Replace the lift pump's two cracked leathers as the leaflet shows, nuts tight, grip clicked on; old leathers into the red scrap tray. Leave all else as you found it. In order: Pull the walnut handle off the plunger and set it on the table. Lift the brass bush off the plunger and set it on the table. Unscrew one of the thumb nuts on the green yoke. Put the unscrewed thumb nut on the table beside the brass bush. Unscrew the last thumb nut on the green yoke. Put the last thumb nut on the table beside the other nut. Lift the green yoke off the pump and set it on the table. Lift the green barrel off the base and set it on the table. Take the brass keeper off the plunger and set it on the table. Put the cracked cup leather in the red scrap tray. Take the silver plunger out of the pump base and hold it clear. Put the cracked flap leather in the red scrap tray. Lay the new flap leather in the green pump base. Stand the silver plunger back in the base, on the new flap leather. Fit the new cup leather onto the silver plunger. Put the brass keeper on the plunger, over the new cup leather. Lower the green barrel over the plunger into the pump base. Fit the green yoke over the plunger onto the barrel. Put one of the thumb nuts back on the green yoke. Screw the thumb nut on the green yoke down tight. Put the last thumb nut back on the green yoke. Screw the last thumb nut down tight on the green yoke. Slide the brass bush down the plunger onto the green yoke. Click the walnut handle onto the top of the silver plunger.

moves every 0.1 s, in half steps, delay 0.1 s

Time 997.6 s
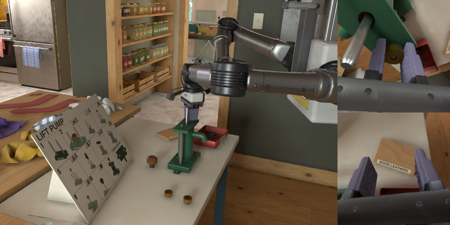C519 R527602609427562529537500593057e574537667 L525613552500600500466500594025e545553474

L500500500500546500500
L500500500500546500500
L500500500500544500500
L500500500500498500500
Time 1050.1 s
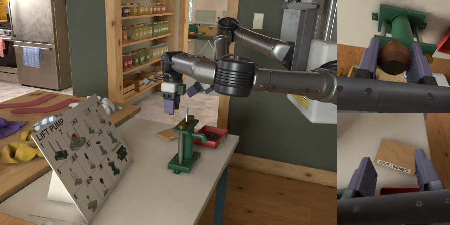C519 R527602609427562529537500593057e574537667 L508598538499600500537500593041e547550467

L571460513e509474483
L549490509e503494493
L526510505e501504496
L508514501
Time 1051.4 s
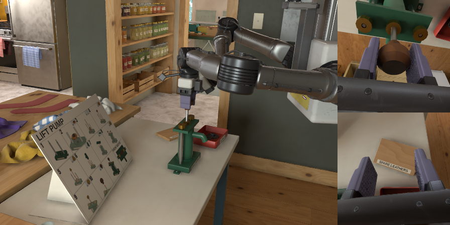C519 R527602609427562529537500593057e574537667 L521596541500600500537500593041e548547463

L500516500
L500514500
L500520500
L500526500
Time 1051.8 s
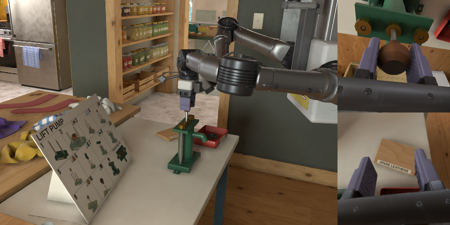C519 R527602609427562529537500593057e574536667 L520598541500600500537500593041e548548463

hold
hold
L504516499
L504508499
L502500500
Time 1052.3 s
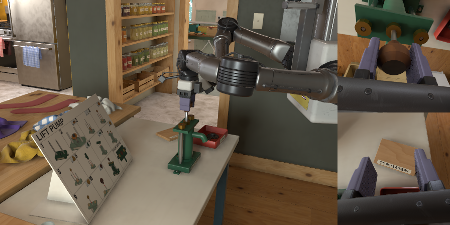C519 R527602609427562529537500593057e574537667 L520598541499600500537500593041e548548463

L502492500
L500490500
hold
hold
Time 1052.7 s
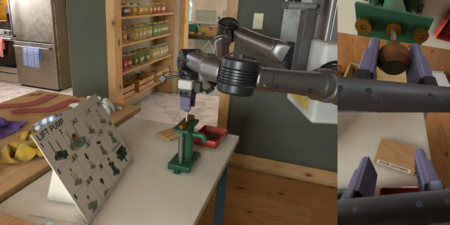C519 R527602609427562529537500593057e574537667 L521597540500600500537500593041e548548463

hold
L500502500
L500506500
hold
L500500500
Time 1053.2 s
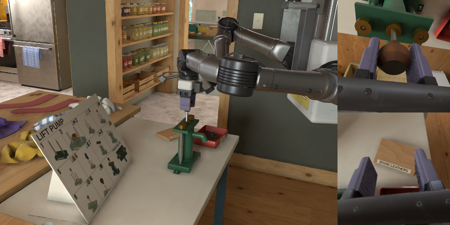C519 R527602609427562529537500593057e574537667 L521598541500600500537500593041e548548463

hold
hold
L500500500500500500517
hold
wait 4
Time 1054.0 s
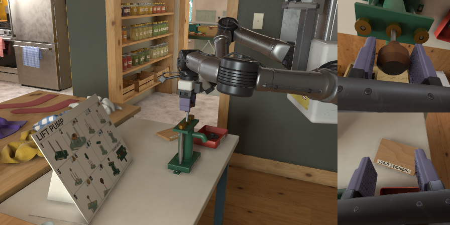C519 R527602609427562529537500593057e574537667 L521598541500600500537500593054e548548463

hold
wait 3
L500482500
L500460500
L500444500e506464501
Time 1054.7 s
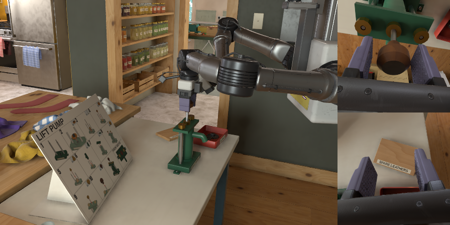C519 R527602609427562529537500593057e574537667 L521597541500600500537500593058e548548463

L500444498
L503446486
L504452468
L507452444
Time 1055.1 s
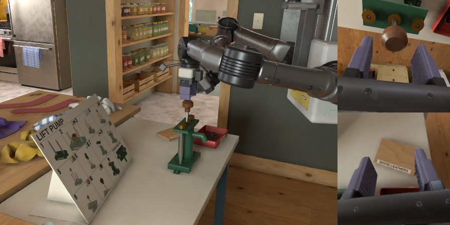C519 R527602609427562529537500593057e574537667 L521585540500600500537500593058e549541463

L510448425
L510448416e537474432
L509454418e539478434
L508464434
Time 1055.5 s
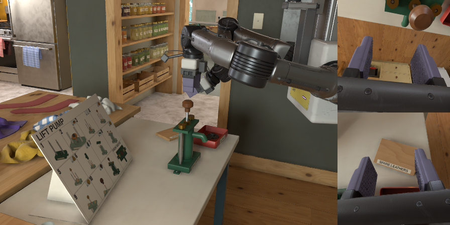C519 R527602609427562529537500593057e574537667 L522575525500600500537500593058e555537451

L505476454
L502488478
L501496492
L500500500
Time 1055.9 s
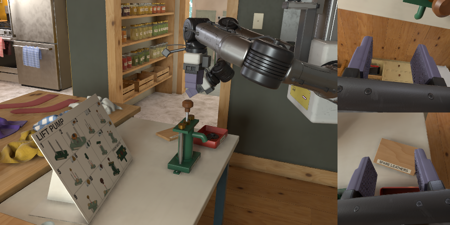C519 R527602609427562529537500593057e574537667 L524569515500600500537500593058e560535443

hold
hold
hold
hold
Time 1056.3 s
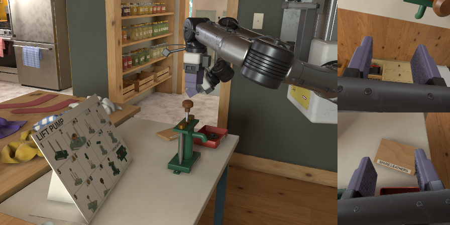C519 R527602609427562529537500593057e574537667 L524569515500600500537500593058e560535443

hold
hold
hold
hold
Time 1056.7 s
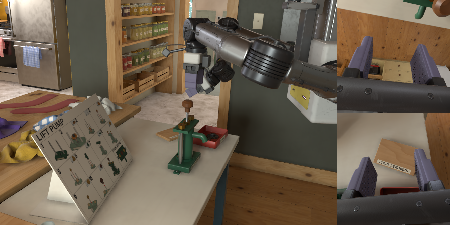C519 R527602609427562529537500593057e574537667 L524569515500600500537500593058e560535443

done
